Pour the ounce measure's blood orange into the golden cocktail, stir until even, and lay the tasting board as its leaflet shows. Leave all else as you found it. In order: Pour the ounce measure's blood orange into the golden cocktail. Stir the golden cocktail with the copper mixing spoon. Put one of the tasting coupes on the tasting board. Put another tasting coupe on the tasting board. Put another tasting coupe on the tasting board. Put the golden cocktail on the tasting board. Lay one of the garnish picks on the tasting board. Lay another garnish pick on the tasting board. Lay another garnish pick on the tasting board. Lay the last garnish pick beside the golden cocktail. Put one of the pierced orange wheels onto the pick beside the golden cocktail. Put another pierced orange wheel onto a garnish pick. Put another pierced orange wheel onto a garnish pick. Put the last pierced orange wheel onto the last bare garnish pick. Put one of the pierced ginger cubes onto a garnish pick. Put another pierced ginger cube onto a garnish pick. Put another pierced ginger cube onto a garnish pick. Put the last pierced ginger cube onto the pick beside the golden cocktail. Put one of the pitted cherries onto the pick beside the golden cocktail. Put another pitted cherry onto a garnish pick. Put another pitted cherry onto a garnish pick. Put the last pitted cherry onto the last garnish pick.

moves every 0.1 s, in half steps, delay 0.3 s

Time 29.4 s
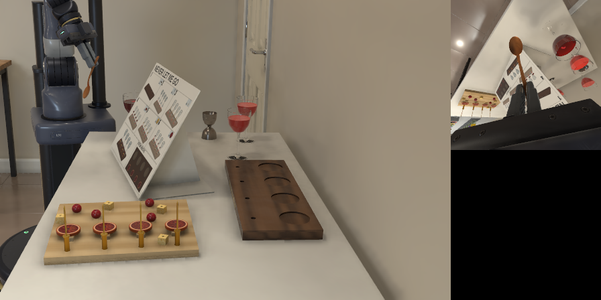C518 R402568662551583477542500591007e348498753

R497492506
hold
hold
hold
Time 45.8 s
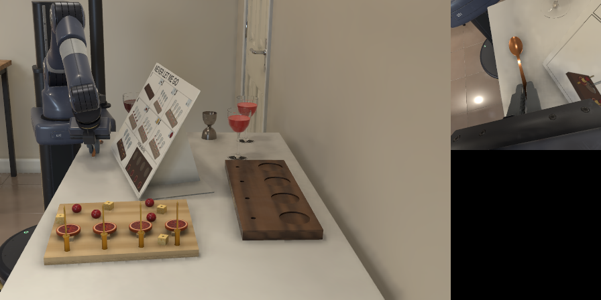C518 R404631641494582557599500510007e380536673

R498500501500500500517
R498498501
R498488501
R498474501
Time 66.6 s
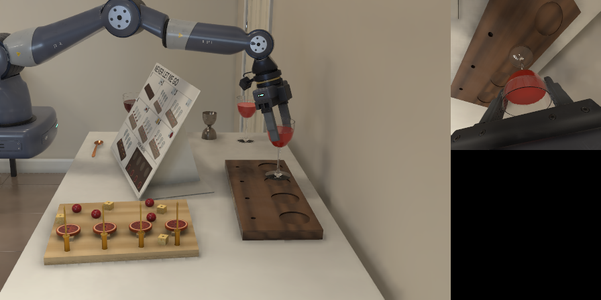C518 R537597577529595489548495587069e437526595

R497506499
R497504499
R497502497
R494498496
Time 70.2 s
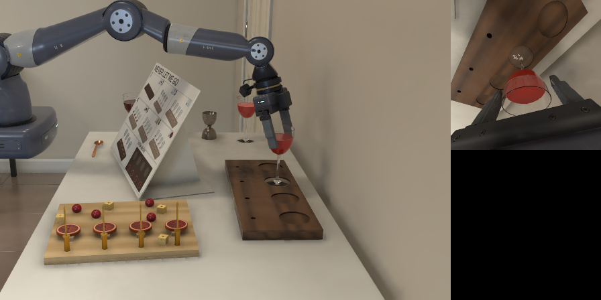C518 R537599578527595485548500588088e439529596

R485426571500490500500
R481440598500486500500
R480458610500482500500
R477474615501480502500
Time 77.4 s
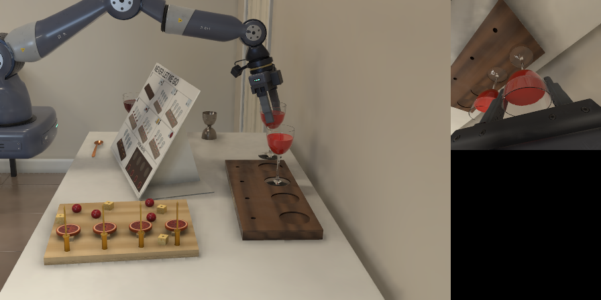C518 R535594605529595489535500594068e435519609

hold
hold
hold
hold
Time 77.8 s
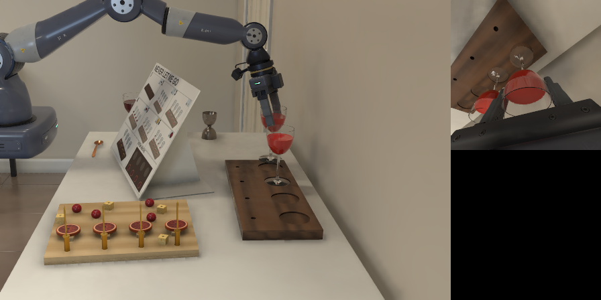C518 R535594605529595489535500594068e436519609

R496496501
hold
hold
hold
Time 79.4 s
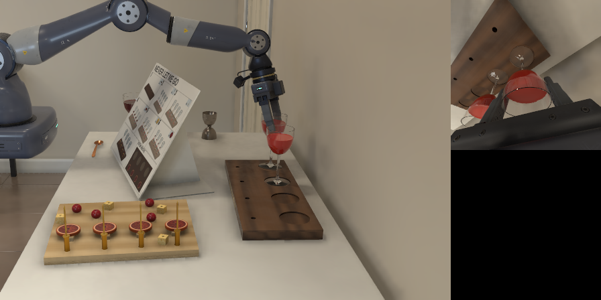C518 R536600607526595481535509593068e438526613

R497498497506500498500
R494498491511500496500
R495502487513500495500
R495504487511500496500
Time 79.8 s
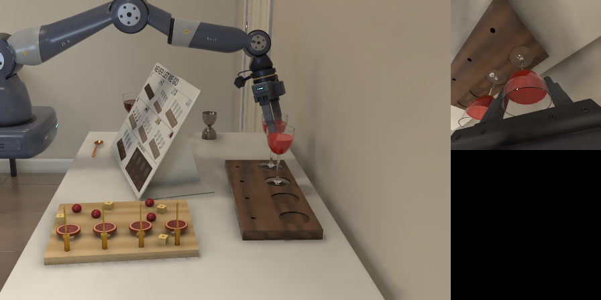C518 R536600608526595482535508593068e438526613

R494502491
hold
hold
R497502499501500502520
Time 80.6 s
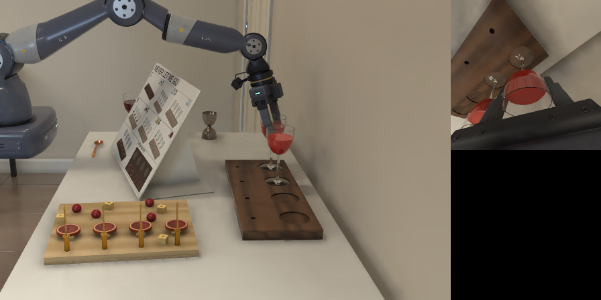C518 R535601605529595489535500594079e437522609

hold
hold
R497484499
R497466499
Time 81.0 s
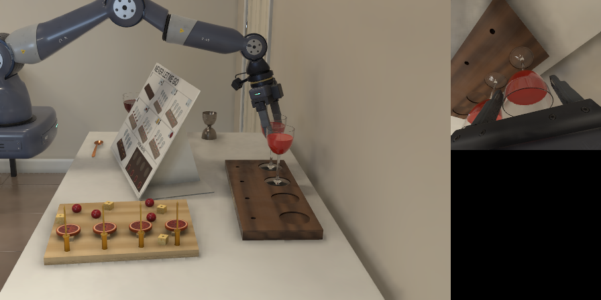C518 R535601605529595489535500594088e437522609

R493444505
R485430517
R467422541500498500500
R451424565500496500500
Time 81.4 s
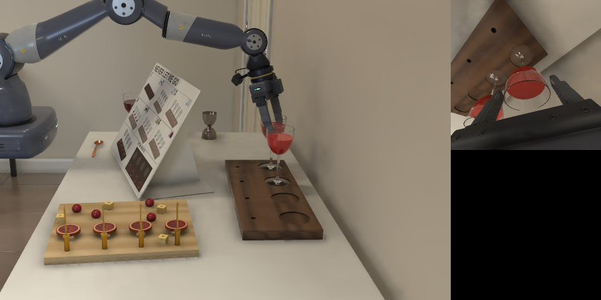C518 R535595606529595489535500594088e436519609

R437434584500494500500
R431448590500492500500
R429460596500490500500
R427468596501490502500
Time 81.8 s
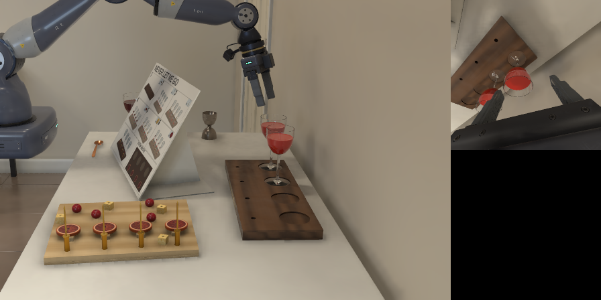C518 R526580619530595490532500595088e427504615

R426476599501492502500
R424480600500492500500
R424484600500490500500
R425486597501490502500
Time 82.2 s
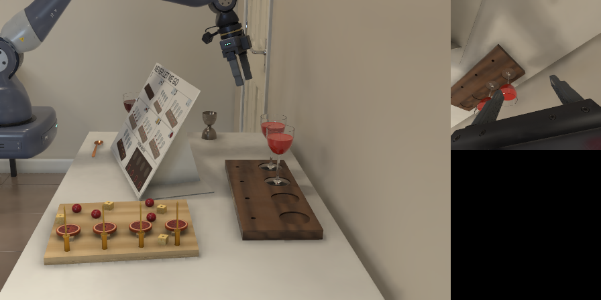C518 R511573640530595492526500597088e415492624

R425490597501490502500
R423492598501490502500
R423494598500490500500
R426498599502490499500
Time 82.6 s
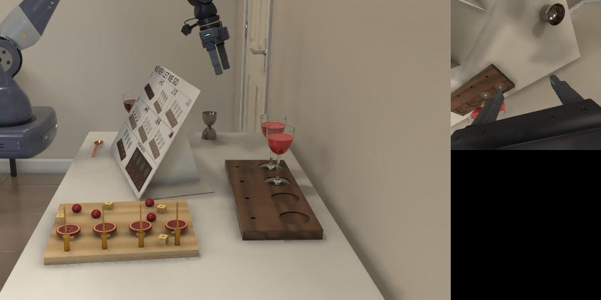C518 R495570662531595494519500598088e405486632

R426500599503492501500
R425502597501492502500
R425504597500490500500
R423508598500490500500
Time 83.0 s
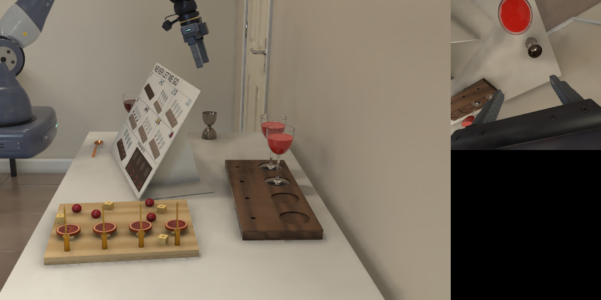C518 R479570684531595496512500599088e397484640

R425512597501490502500
R431514590503492501500
R439516579502494499500
R451518561500496500500
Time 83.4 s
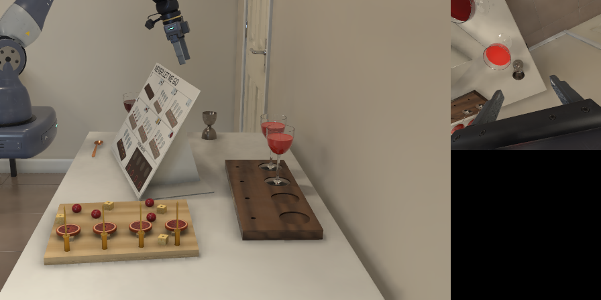C518 R463572706531595498505501600088e392486649

R468518539
R482518520
hold
R498502501
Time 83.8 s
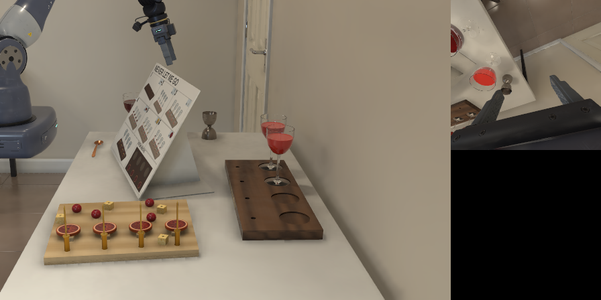C518 R453576720531595499502501600088e389489657

hold
hold
hold
hold
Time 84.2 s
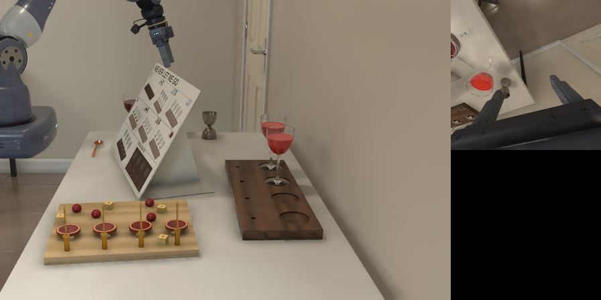C518 R452577722531595499502500600088e389490658

R500498496
hold
hold
hold
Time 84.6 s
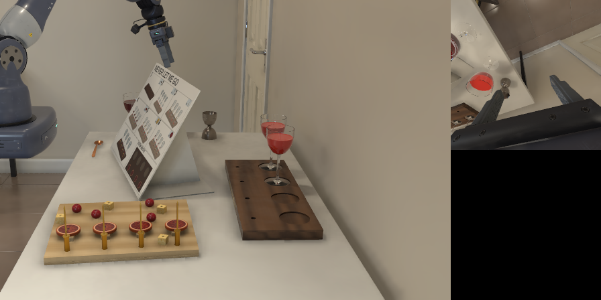C518 R452577722531595499502500600088e389490658

B501496500
B503485500
B505470501
B508457502
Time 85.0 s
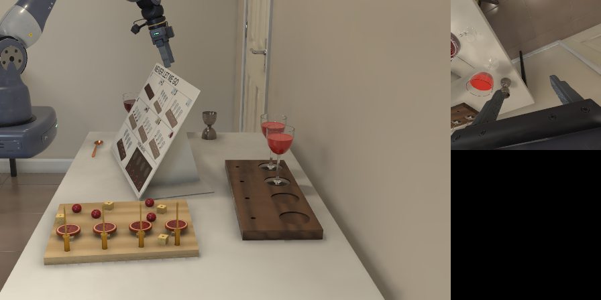C518 R452577721531595499502500600088e389490657

B510449502
B510446501
B509450501
B507459501
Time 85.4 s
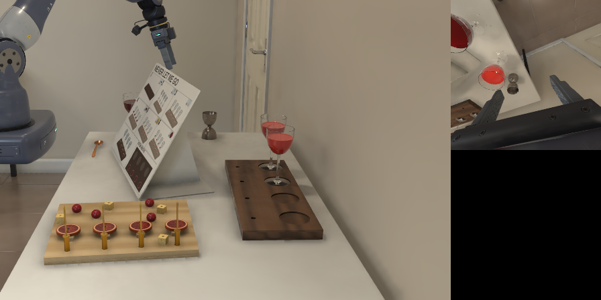C518 R457577705531595500501500600088e393489641

B505471501
B503487500
hold
hold
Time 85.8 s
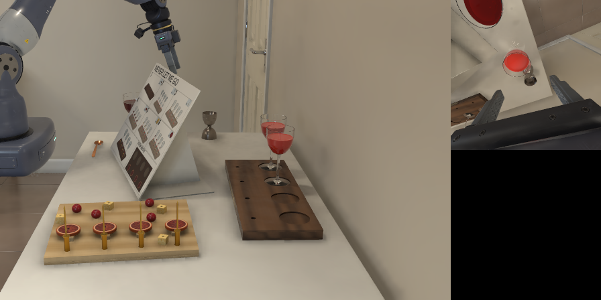C518 R461577687531595500501500600088e398490624

hold
hold
hold
hold
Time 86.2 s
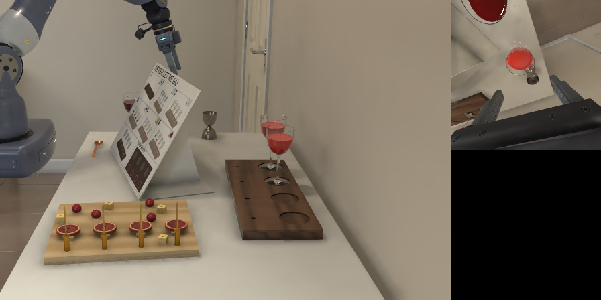C518 R461577687531595499501500600088e398490623

R499496498
R499498498
R497516499
R497538497
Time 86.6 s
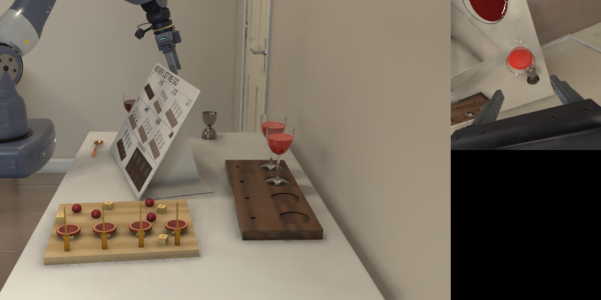C518 R462577687531595500501500600088e398490623

R497556497
R499560498
R499550498
R499530498
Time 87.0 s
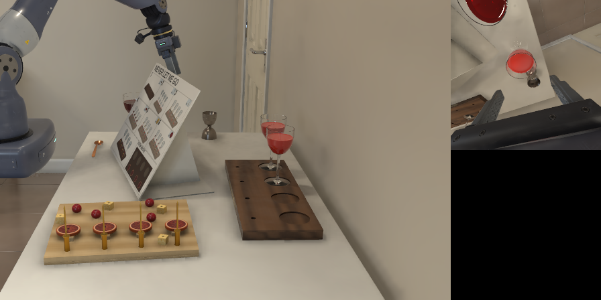C518 R461584687531595499501500600088e399492625

R497512499
hold
hold
hold
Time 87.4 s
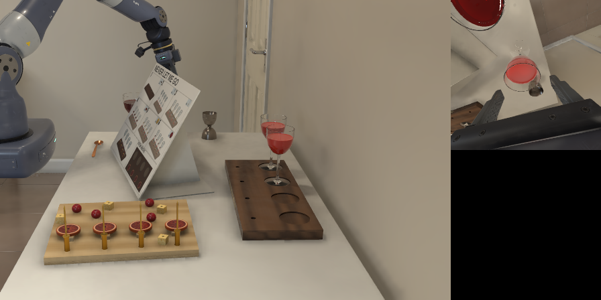C518 R461592687531595499501500600088e401495627

R498512494
R500530494
R500546494
R498552494
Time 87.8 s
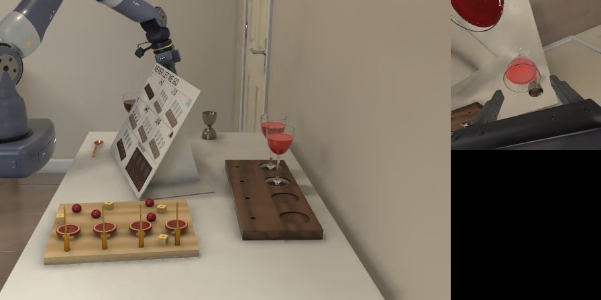C518 R461593687531595500501500600088e401495627

R498546494
R499530496
R499514498
hold
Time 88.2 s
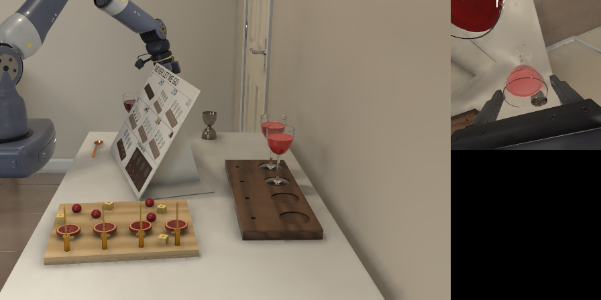C518 R461604686531595499501500600088e403499630

hold
hold
R499498498500500500467
hold
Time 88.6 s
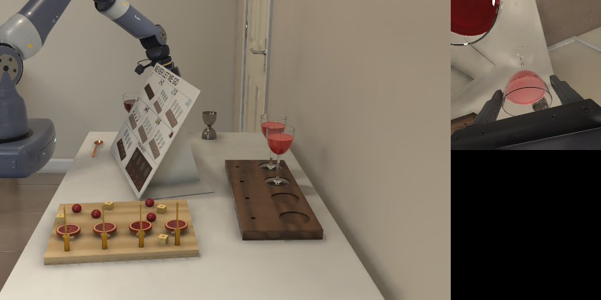C518 R461606686531595500501500600088e404500631

hold
hold
hold
R499496498
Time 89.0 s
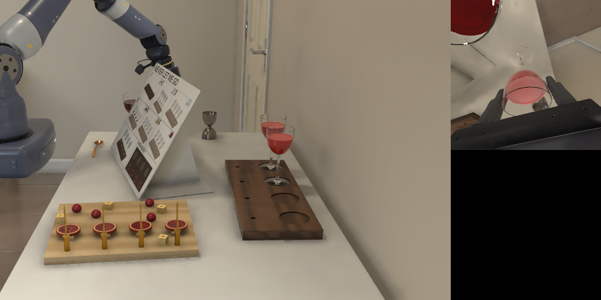C518 R461606686531595499501500600070e404500631

R498488501
R497476503
R496458506
R496444506
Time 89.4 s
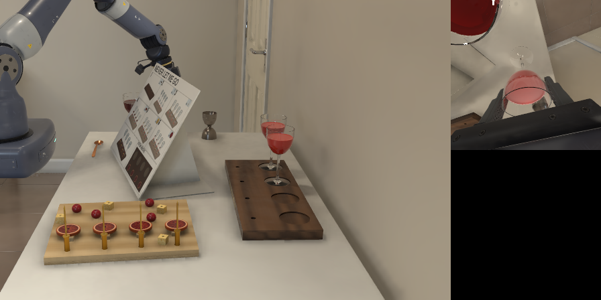C518 R461605686531595499501500600070e404500631

R499426503502502499500
R503412497
R508402488500504500500
R515406477500506500500
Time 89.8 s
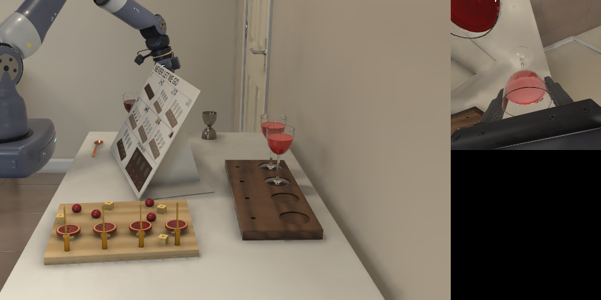C518 R461594688531595500501500600070e401495628

R523408465500508500500
R527414455500508500500
R529420450500510500500
R535424441500512500500
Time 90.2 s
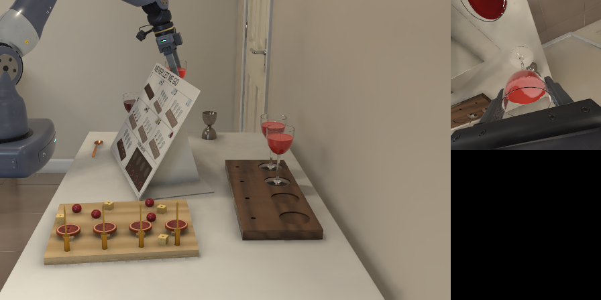C518 R464574683531595499505500600070e399488621

R537432436500512500500
R539438431499512498500
R542444427499510498500
R543446425500510500500
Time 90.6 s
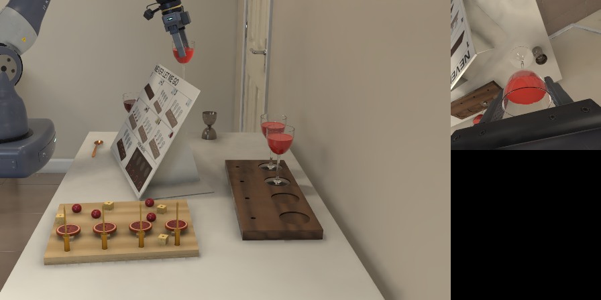C518 R471558671530595496514499599070e398483612

R544452422500512500500
R544458420500512500500
R547462419500512500500
R547466417499512498500
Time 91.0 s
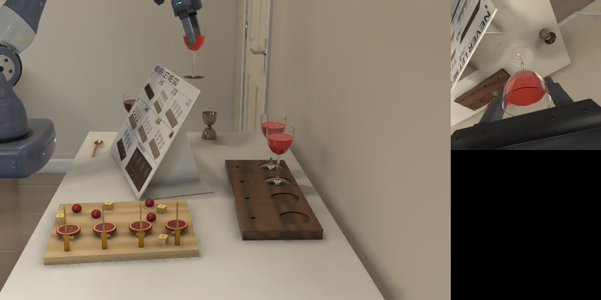C518 R481547655530595494522500598070e400480604

R547470417499512498500
R546472415500510500500
R548476414500510500500
R550480414499512498500
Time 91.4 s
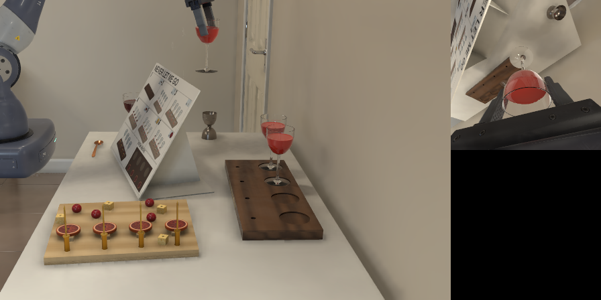C518 R491540638530595491530499595070e402478598

R547484412500512500500
R547488412500512500500
R547492412499512498500
R547496412497512499500
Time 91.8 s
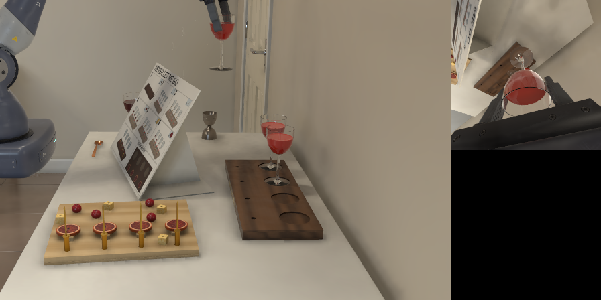C518 R501536619528595489538500592070e407479592

R547500412498512501500
R549502412500510500500
R548508414499510498500
R546512415499512498500
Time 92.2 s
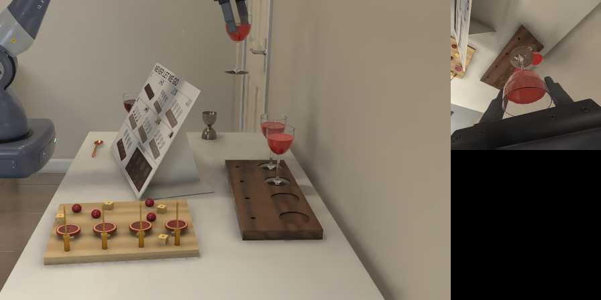C518 R512536600527595486546500589070e415483586

R546518415500512500500
R546524415500512500500
R545532418499512498500
R542538421499510498500
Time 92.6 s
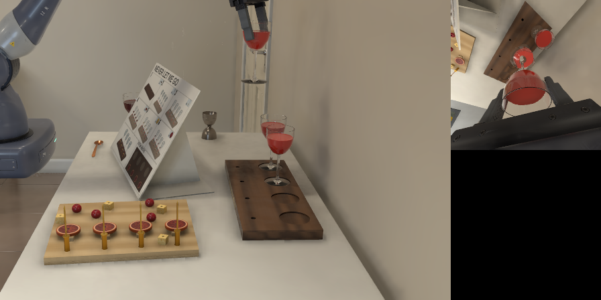C518 R522539582526595484554500584070e424490580

R540544426499510498500
R538554429500512500500
R533562437500512500500
R530572441500512500500
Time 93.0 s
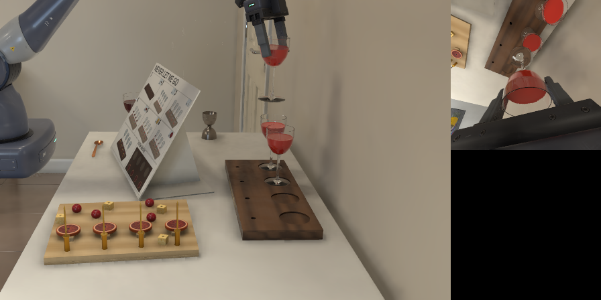C518 R532547565525595481560500580070e433499574

R525578454499510498500
R518584463499510498500
R512586476499510498500
R507588484500510500500
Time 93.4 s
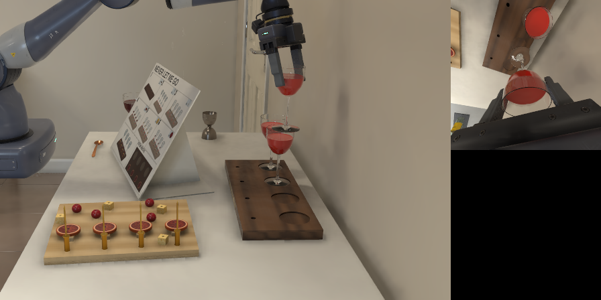C518 R539563552523595479567500574070e441511568

R502582493500506500500
R496572500500504500500
R493554505
R494538507
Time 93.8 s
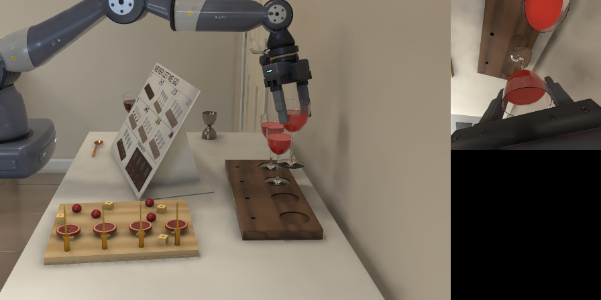C518 R541583548521595478572500570070e445518567

R495526504
R497520503502502499500
R496510501
R496502501500500500500
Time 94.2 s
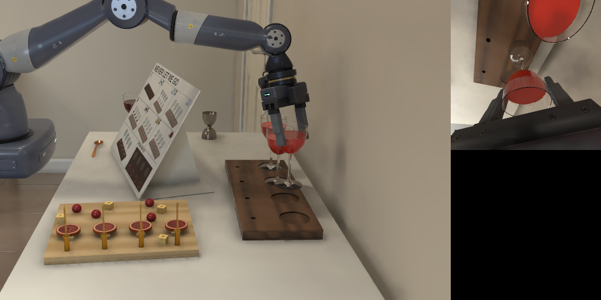C518 R541593549521595477572500569070e445519567

hold
hold
hold
hold
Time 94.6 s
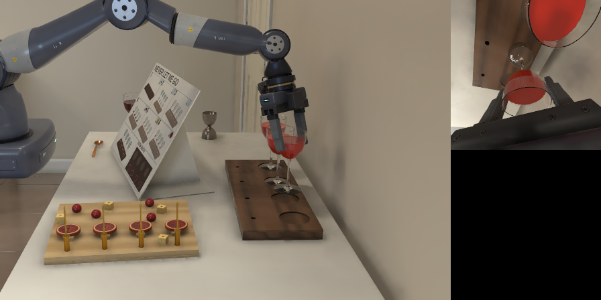C518 R540594550521595478573500568070e446520567

hold
hold
hold
R493504498501500497500
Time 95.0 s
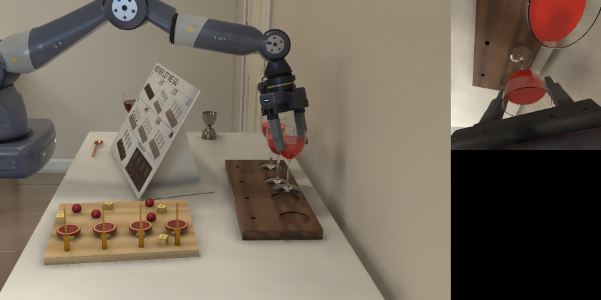C518 R540594550521595478573500568070e446520567

R490510496504500494500
R488512492508500493500
R491510493508500493500
R492510497506500493500
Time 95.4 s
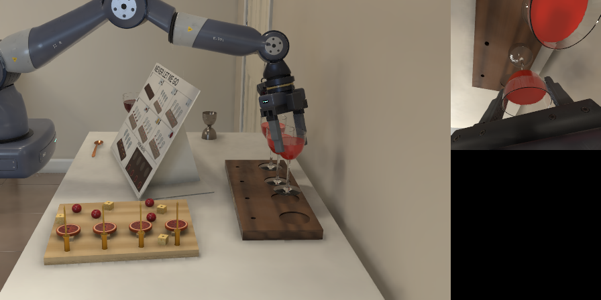C518 R539596549523595479573498568070e445518567

R495508498504500494500
R495506498
R497504499
R495502498
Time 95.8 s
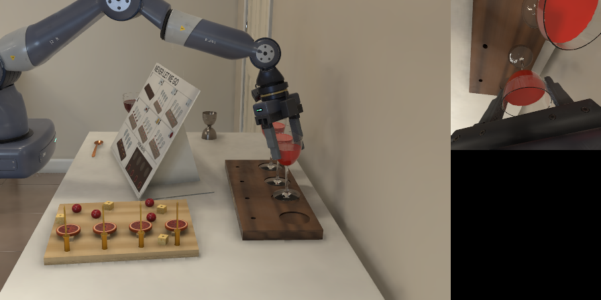C518 R538599548528595483572491568070e443514565

R494498496
R493496494
R494498496
R500500500497500503500
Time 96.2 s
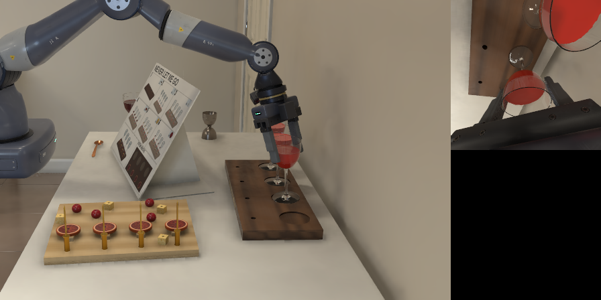C518 R538600548528595483572491568070e443514565

R504500505491500510500
R507504508489500511500
R506506509490500508500
R502504506
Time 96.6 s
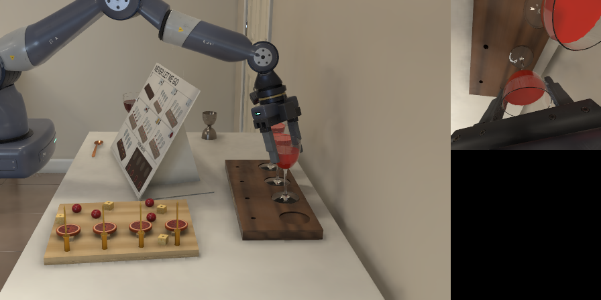C518 R538600548525595481573494568070e444516565

hold
hold
R497498499500500500500
hold
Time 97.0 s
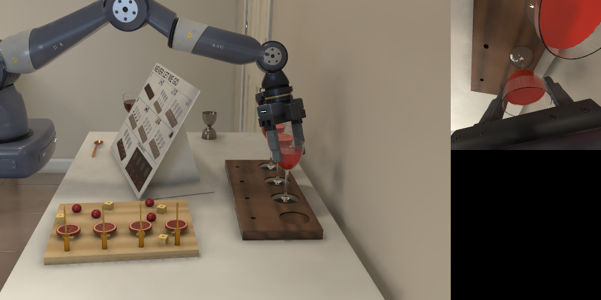C518 R539601549522595477573500569070e446520567

hold
hold
hold
hold
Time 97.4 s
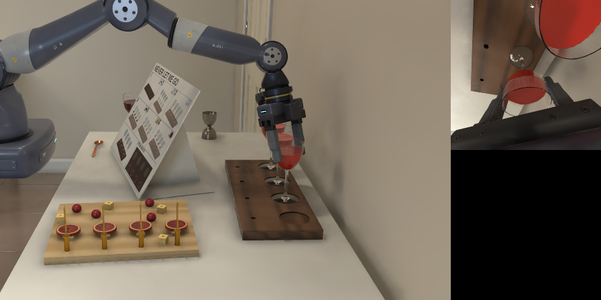C518 R539601549522595477573500569070e446520567

hold
hold
hold
R498500501500500500518
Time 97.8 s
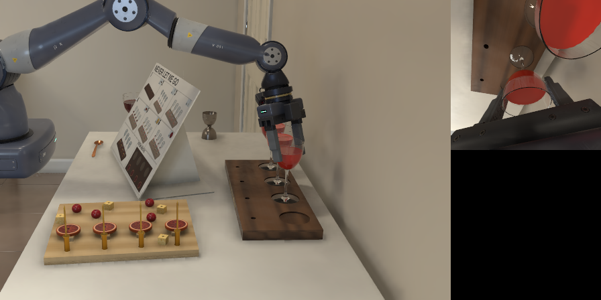C518 R539601549522595477573500569070e446520567

R498502501
hold
R499498498502500499500
hold
